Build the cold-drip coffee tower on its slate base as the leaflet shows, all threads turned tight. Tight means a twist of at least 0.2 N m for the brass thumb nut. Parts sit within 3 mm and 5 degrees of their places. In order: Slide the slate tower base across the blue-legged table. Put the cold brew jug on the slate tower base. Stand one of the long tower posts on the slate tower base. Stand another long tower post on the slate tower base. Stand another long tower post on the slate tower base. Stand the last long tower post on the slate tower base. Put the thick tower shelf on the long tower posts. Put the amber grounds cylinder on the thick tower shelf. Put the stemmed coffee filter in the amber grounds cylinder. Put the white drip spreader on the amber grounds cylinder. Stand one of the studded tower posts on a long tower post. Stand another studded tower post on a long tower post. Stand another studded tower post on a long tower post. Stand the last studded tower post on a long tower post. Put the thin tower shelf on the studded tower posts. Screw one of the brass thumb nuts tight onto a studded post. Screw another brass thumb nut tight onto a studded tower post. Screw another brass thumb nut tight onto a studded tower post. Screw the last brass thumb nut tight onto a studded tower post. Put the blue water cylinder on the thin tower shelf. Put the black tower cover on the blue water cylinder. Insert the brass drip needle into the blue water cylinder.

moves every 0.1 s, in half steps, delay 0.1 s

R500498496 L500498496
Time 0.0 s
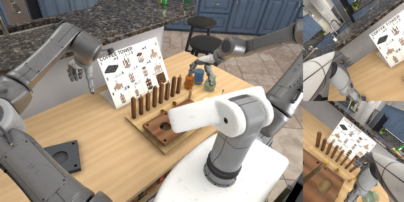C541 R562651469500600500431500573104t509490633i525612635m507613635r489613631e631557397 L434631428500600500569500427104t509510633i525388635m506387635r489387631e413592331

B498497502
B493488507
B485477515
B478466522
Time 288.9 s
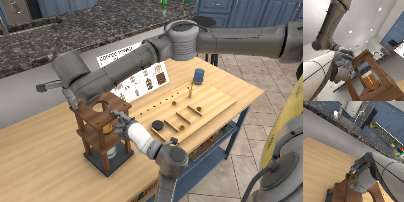C541 R433629393500600499454500589017t516535634i527566634m505570635r489543566e527573413 L472646380425548545542588476000t527415602i532382631m505456570r489460563e503647266

R504496506500390500500t499493500i500507501m501504499r500500502 Li497520505
R504496502498384500500t499497501i498501502m502502501r500500505e549492594
R500496502498384500500m502503501
R498498502498396500500t500500501i499496500m501502501
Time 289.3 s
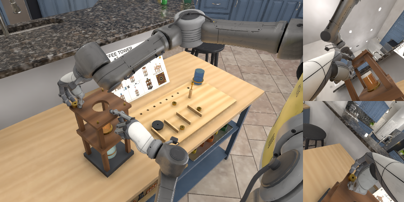C541 R433629394501600501405500530025t515530634i526570636m506572635r489543570e536570432 L472646380425548545542588476000t527415602i531382631m505456570r489460563e503647266

R498498502496436502500i500494500
R502500502496476502500t501512497i499494498m500495498r500500499
Rt503530489i498487495m499485495r500500497
R502500500t506543479i497481491m499479491 Li497519504
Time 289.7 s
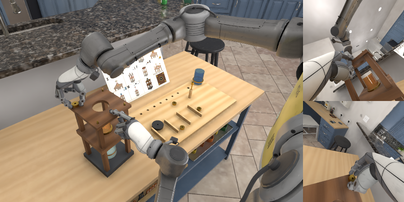C541 R433629394500600500400500491019t516533634i525565635m507570634r489543571e538570435 L472646380425548545542587476000t527415602i531382631m505456570r489460563e503647266

Rt505542478i496477490m499483492r500500497
Rt505541479m500483492r500500497 Li498519504
Rt504539480i496483492m500481491r500500497
Rt504538480i498485493r500500497
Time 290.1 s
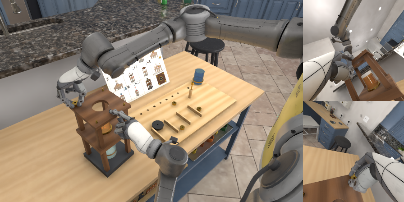C541 R433629394500600500400500492010t517538633i524559633m506568634r489544567e538570435 L472646380425549544543587476000t527415602i531381631m505456570r489460563e503647266

R500498502500510500500t504538480m500480490r500501497 Li498520505
R500498504500550500500t504538480r500501497e487500482
R500496504500592500500t503538480i498486494m500479490r500501497
R500496502502612500500t503538480i498488495r500501498
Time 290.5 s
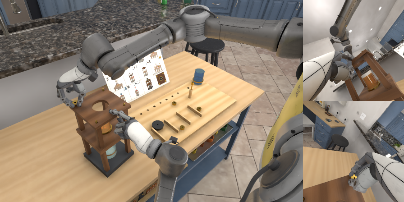C541 R433629395501600499401501515009t517538633i524557632m507569634r489545563e536570432 L472646380425549544543587476000t527415602i531381631m505456570r489460563e503647266

R500496502502616500500t501526488i499496498m499484493e453510412
R504498500502616500500t498497501i500499500m501499499r500500501 Li497520505
R510498498504606500500t497486504i500499500m501507502
R510500498504566498500i500500499m500506502r500499501
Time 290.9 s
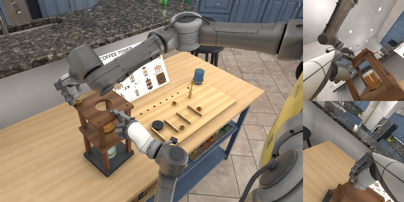C541 R432629395499600498444501583000t518547630i524558633m507566633r489545562e526573413 L472646380425548545542588476000t527415602i532381631m505456570r489460563e503647266

R508502500502514498500t498491502 Li497520505
R506500504502454498500i500502500m499499499e517492547
R506498508502410500500t499495500i500504501m500502499
R506496508500390500500t499491501i501511502m500506500r500500503e547488604
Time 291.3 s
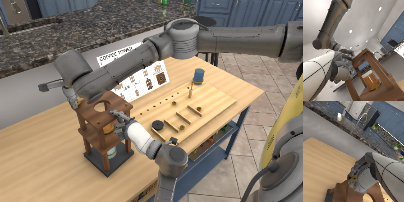C541 R432629394500600500440500580014t516535633i524559632m507571634r489544562e529572419 L471646380425549544542587476000t527415602i530381631m505456570r489460563e503647266

R504496506498384500500t499496502i502506503m500501502r500499509e547486592
R500496502498384500500t500498501i501502502m500494501
R500496502498396502500m500489500 Li499521506
R500496502498436504500i500496500m500495500
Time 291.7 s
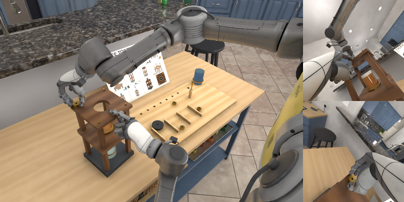C541 R433629395501600501400501502023t515528634i526566635m507568635r489543571e537569434 L471646380425549544543587476000t527415602i530381631m505456570r489460563e503647266

R502500502498476502500i500497500m500496500 Li500521506
Rt501512498i499496499m499497499r500500499
R502500500498510500500t503528491i498489495m499489495r500500497 Li500520505
R502498500498550500500t505540483i497482492m499484491e487506482 Li500519505
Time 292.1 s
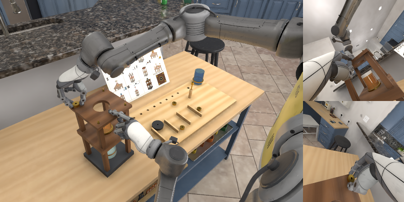C541 R433629395500600501400500492017t515530634i525564635m507563634r489543571e538569435 L471646380425549544543587476000t527415602i530381631m505456570r489460563e503647266

R502496500498592500500t505541481i496480491m499485492r500500497
R500496496500612502500t505542479i495477489r500500497e460508435
R500496494502618500500t503532487i496484493m499492495r500500498 Li501519504
R500498494504618500500t501509498i500495499m500498499r500500501
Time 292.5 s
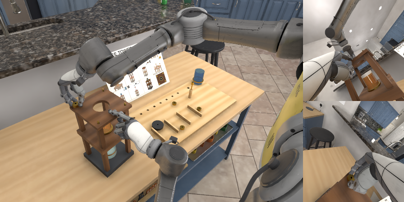C541 R433629395500600499415501553009t516534633i524565635m506554630r489543567e532571425 L471646380425549544543587476000t527415602i530381631m505456570r489460563e503647266

R500498494504606500500t500498500i501499500m501508504r500500502e450508378 Li501519504
R500500496502566500500i501501500 Li500521504
R498500500502514500500t500498500i502502500m501504502
R500498504502454500500i501502500m500503501 Li499521505
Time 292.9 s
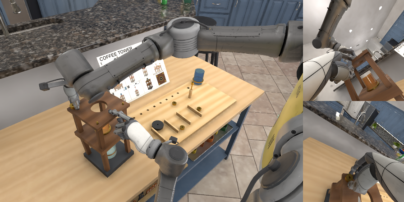C541 R433629394500600499460501592016t515530634i526566635m507560632r489543568e526572410 L471646380425549544543587476000t527415602i533381631m505456570r489460563e503647266

R504496506502410500500t500498500i501503500m500504500e537490593 Li498521505
R506496506500390500500t499496500i500507500m500511501r500500501
R504496504498384500500t500501500i499497500m500506502r500500503e545488589
R500496502498384500500t501511498i498495499m500499501 Li498521505
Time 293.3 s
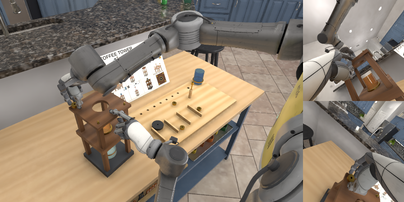C541 R433629395501600500413500550026t515527634i527570635m507568633r489543569e534570429 L472646380425549544542587476000t527415602i532382631m505456570r489460563e503647266

R498496502498394502500t503529491i497485495m499487496r500500499 Li497521505
R500498502498436504500t505541482i496481492m499481491r500500497
R500500504498476502500t505542479i497480492m499482491r500500497
R502500500t505542479i497479491r500500497
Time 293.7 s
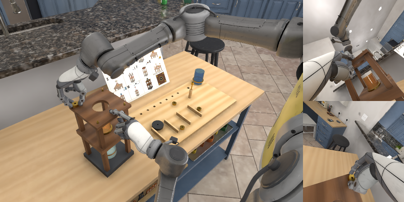C541 R433629395500600501400500492014t516534633i525565634m506564633r489543568e538569435 L472646380425549544543587476000t527415602i532382631m505456570r489460563e503647266

R500500498498500500500t505541480r500500497
Rt504539480i493475489m500492497r500500497
R500500500t504538480m500494498r500501497 Li498521506
Rt504537481m500495498r500501497
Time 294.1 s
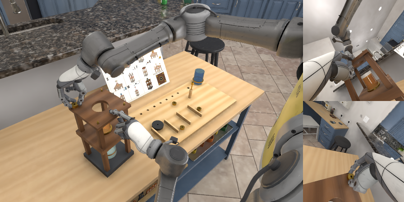C541 R433629395500600500400500491010t516536633i522568635m505556630r489544565e538569436 L472646380425549544542587476000t527415602i531382631m505456570r489460563e503647266

Rt503533484i502472489m500491496r500501497 Li498520506
Rt501518492i503485495m500494498r500501498 L500508500i499521505
Rt500511495i503487495m500499499r500501500 Li499520505
Rt497493503i502499499m501514505r500499505 Li500519505
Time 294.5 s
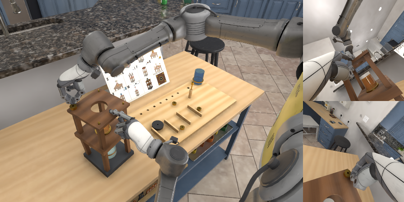C541 R433629396500600500400500492000t520555627i522561634m505548628r489545561e538569436 L472646380425548544542588476000t527415602i530382632m505456570r489460563e503647266

R502498490t495474507i502513501m501520506r500497507 Li500519505
R502498490t494470507i502517501m501524506r500498507 L498508500i500519504
Ri503517501m501516503r500500505 Li499518504
Rr500501503 Li499518504
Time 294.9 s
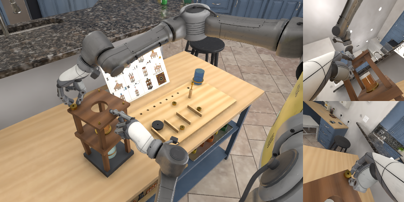C541 R433629395500600500400500491031t515527634i525576635m507574635r489543570e538569436 L472646380425548545542587476000t527415602i532383632m505456570r489460563e503647266

Ri500501501m500503501
R502498502i499498500
hold
Ri500499500
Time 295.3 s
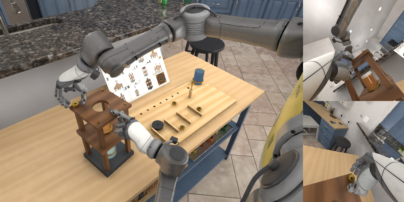C541 R433629395500600500400500491036t514525634i525577635m507577635r489544571e538569436 L472646380425549545542587476000t527415602i532383631m505456570r489460563e503647266

Li497517504
hold
R502486500 Li497516504
R502468500500498500500e500478500
R502468498500490500500e498474500
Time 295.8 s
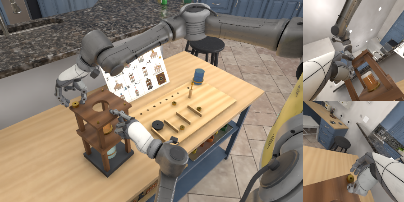C541 R433626395500600500400500491036t514525634i526577636m507577636r489544571e538567436 L472646380425549545542587476000t527415602i531382631m505456570r489460563e503647266

R502482496500484500500 Li498516504
R500494496500482500500
R500496498500486500500 Li498516504
R500500498500492500500
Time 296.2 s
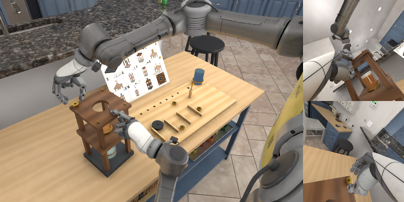C541 R432623394500600500402500479036t514525634i526577636m507577636r489544571e538565436 L472646380425549544542587476000t527415602i531382631m505456570r489460563e503647266

R502500500
Li499515504
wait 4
Li498514504
R502498500
hold
hold
R504512502
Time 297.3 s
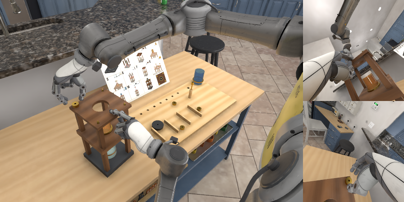C541 R432623394500600500402500478036t514525634i526577636m507577636r489544571e538565436 L472646380425549544542587476000t527415602i531382631m505456570r489460563e503647266

R508524502
R508528502 L498508500
R504522502
R502512500
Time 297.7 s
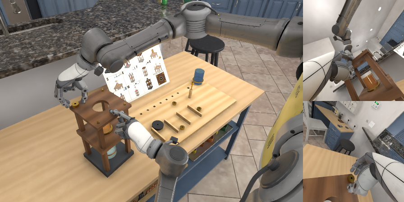C541 R433628395500600500402500478036t514525634i526577636m507577636r489544571e539568436 L472646380425549544542587476000t527415602i531382631m505456570r489460563e503647266

hold
hold
Ri500498500m500498500 Li498514504
Rt501504501i500494500m500494500
Rt501508501i500491500m500491500
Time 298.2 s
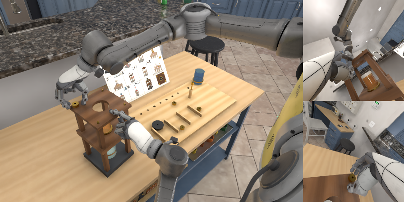C541 R433629394500600500402500478030t515527634i526573636m507573636r489544571e539568436 L472646380425549545542587476000t527415602i531381631m505456570r489460563e503647266

Rt502510500i500489500m500490500 Li499514504
Rt501506500i500494500m500494500
Rt501505500i500498500m500495500
Rt501509497i499494498m500495498
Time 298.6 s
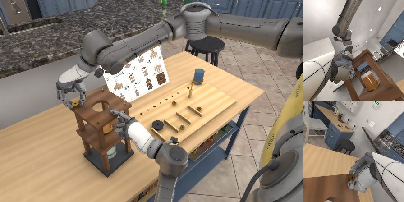C541 R433629394500600500402500478018t516533635i526567636m507566636r489544571e539568436 L472646380425549545542587476000t527415602i531381631m505456570r489460563e503647266

R502500500t503526490i498486495m499488494r500500497
Rt504534485i497481493m499484491
Rt503526490i497486495m499488494r500500497 Li498514504
Rt503530487i496483493m500486493r500500497
Rt504533485i496482492m499485492r500500497
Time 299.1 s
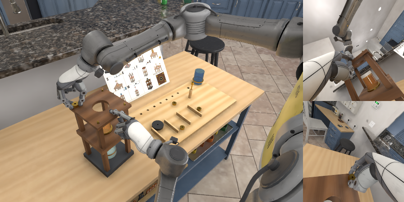C541 R433629395500600500402500478014t516535634i526566636m506565635r489544568e539568436 L472646380425549545542587476000t527415602i531381631m505456570r489460563e503647266

Rt504536483i496480492m499484492r500500497
Rt504535484r500501497
R504498502t504535484i497480492r500501497
R504498504t504534484r500501497
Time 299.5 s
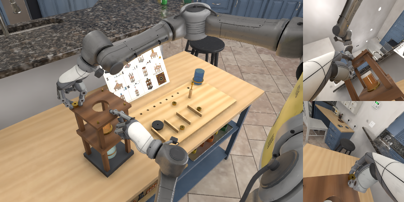C541 R433629395500600500402500478014t516535634i525566636m506565635r489544564e539569436 L472646380425549545542587476000t527415602i531381631m505456570r489460563e503647266

R504498504t503533485i497480492
R504498502500500500500t503532486i496481493m500485493r500501498
Rt502531487i496482493m500486493
Rt502530487r500502499
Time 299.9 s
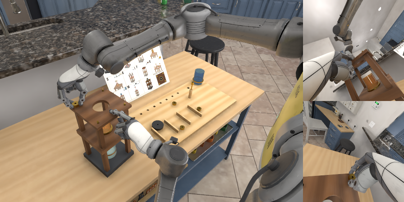C541 R433629395500600500403500478014t516535634i526566636m505565635r489546560e539569437 L472646380425549545542587476000t527415602i531381631m505456570r489460563e503647266

R502498502500506500500t502529488m500487494
R502498500500540500500t502528488i497482493
R502498500500574498500t502529488
R500496496500592500500t502529488e471506459
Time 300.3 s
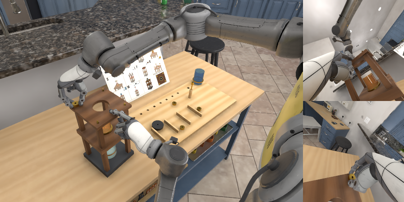C541 R433629395500600500400500504013t516535634i527566636m505563634r489547560e538570435 L472646380425549544542587476000t527415602i531381631m505456570r489460563e503647266

R500496496502596500500t502529488
R502496496502598500500t501528489i496484494 Li498515505
R504498496502598500500t501521492i497489496m501490496
R504498496502596500500t500507498i499497499m500495498e455508405 L500508500
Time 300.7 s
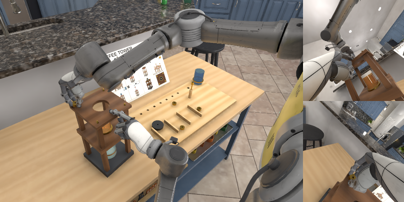C541 R433629395500600499426501567011t516537633i526561635m505568636r489547560e531572423 L472646380425549544542587476000t527415602i531381631m505456570r489460563e503647266

R504500496502590498500t500498500i501503501m500496499 Li498515504
R506502498502558498500i501504501m499496499 Li498514504
R506502500502516498500t500498500i500504500 Li498515504
R504498504502458500500t500499500i500502500m500498499e517492545 Li498516505
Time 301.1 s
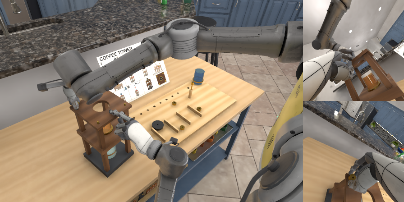C541 R433629394500600500459500591016t516534633i527566635m505568636r489547560e526573410 L472647380425549545542587476000t527415602i531380631m505456570r489460563e503647266

R506498504500412500500t500497500i500503500m500501499
R506496504500390500500t499493500i500508500m501506499r500498503e547488604
R504496504498384500500t500498501i498499500m502501500r500496511
R500496502498384500500t500507499i498495499m502497499 Li499516504
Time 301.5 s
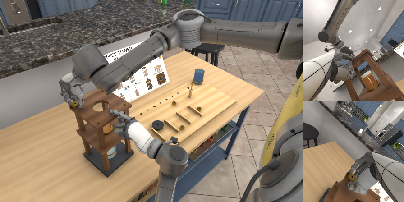C541 R434629395501600501409501542026t515529634i526571635m506571635r489544564e534570429 L472647380425549544542587476000t527415602i530380631m505456570r489460563e503647266

R498496502498392502500t503526492i497485496m500487496r500499504e532486551
R500498502498430504500t500501500i500501500m500500501r500500502
R502498502496472502500t500508498i500496499m500498499r500500501 L500508500i499517504
R502500500t502525491i498487496m500491496r500501499
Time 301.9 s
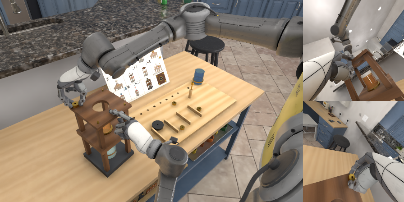C541 R433629395500600501400500491018t516533634i526568635m507567635r489543571e538568436 L472647380425549544543587476000t527415602i531380630m505456570r489460563e503647266

Rt503531487i497483494m499487494r500500497 L500508498i499518505
Rt503530488r500500497
Rt503533485i497482493m500487494r500500497
Rt504537482i497479491m500487493r500500497 Li499519505
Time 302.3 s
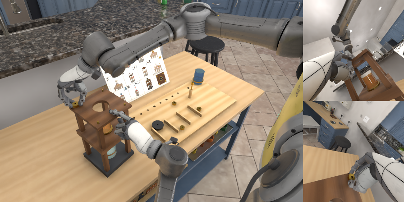C541 R433629395500600500400500491013t516536633i525567635m506564633r489544567e539568436 L472647380425549544543587476000t527415602i531380630m505456570r489460563e503647266

Rt505540479i497477490m500485492r500500497
R502498498500506500500t505540479r500501497 Li499520506
R502498498500530500500t504539479i496476490m500487493r500501497
R502498498502550500500t504539480r500501497
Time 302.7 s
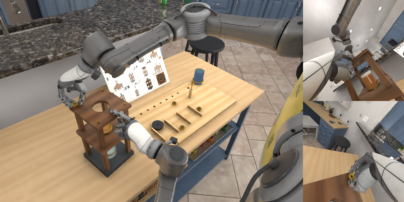C541 R433629395500600499400500500011t516537633i528567635m507562633r489544563e538569436 L472647380425549544543587476000t527415602i531380631m505456570r489460563e503647266

R500498496502540500500t504539480r500501498 Li499521505
R500498496t504538480
Rt504537481i493478490m498488494r500502499 Li500521505
R500498500500502500500t504535483i493479491m498489495
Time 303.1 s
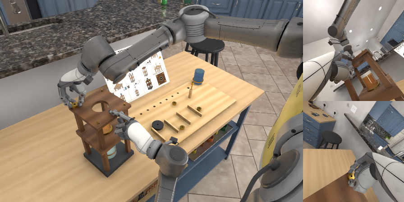C541 R433629395500600500401500517011t516537633i529567635m507562633r489546561e537570434 L472647380425549544543587476000t527415602i531380631m505456570r489460563e503647266

Rt504534483m499490495
Rt504534483 Li499521505
R500498498500504500500t504534483
R500498498500526500500t504534484 Li499522505
R500498498500550500500t504534484i494478491m500491496
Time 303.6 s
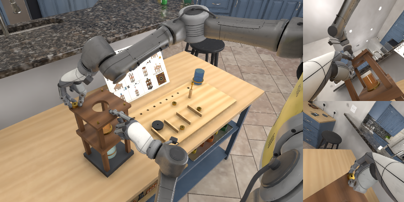C541 R434629395500600500402500519012t516536633i528567635m506562633r489547560e537570433 L472647380425549544543587476000t527415602i531381631m505456570r489460563e503647266

R498498498502544500500t504534483e479500467
R498498498502522500500t504534483m500489494
R500498500t504535483m500488494
Rt504535483 L502506502i499522506
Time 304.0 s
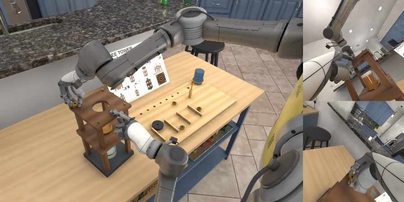C541 R433629395500600500409500542012t516536633i527565635m506564633r489547560e534570430 L472647380425549544543587476000t527415602i532381631m505456570r489460563e503647266

Rt504536482m500487494
Rt504536482
Rt504536482
Rt502521492i496488496m500492497 Li498522505
Rt500502500i500499500m500499500
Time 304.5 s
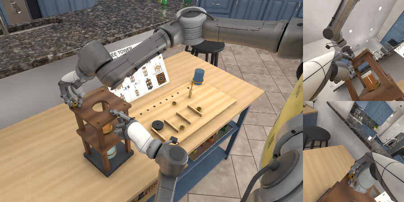C541 R433629395500600500409500542013t516536633i527566635m507565634r489547560e534570430 L472646380425549544543587476000t527415602i531382631m505456570r489460563e503647266

R500496500t500499500i500501500m500501500
hold
Rt500501499i500501499
Rt500501500m500501500
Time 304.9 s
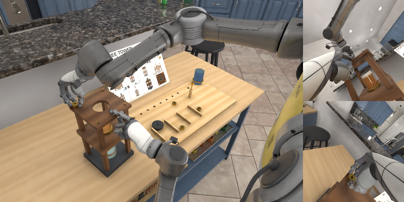C541 R433629395500600500409500542017t516533633i528567635m507566634r489547560e534570429 L472646380425549544543587476000t527415602i531382631m505456570r489460563e503647266

R502496500t500498499i500504500m500505500 Li498521504
Rt499492500i499508501m500511501r500498505
Rt498490500i498508501m500510501r500497507 L500508500
Rt499494501m500505501r500497507
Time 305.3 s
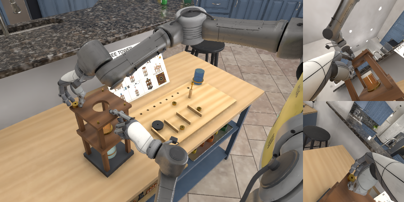C541 R433629395500600500409500542033t515526633i527575635m507576635r489545565e534570429 L472646380425549544543587476000t527415602i531382631m505456570r489460563e503647266

Rr500499506
L502508500
R502488500t500501500 Li498520505
R502464500r500500501
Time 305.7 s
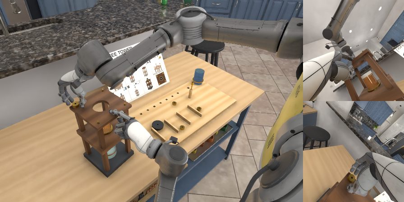C541 R433628395500600500409500542036t514524634i526576635m507576635r489544571e534570429 L472646380425549544543587476000t527415602i531382631m505456570r489460563e503647266

R504440504
R508422510 Li498520505
R517426529t500499500i500501500m500501500e513456524
R532454557500504500500e531468547
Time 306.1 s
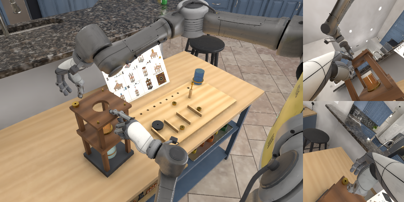C541 R434614397500600500409500542036t514525634i526577635m507577635r489544571e536562433 L472646380425549544543587476000t527415602i531382631m505456570r489460563e503647266

R543490581500506500500
R549520594500506500500 Li498519505
R551538594500504498500
R555546590498506498500e558524560
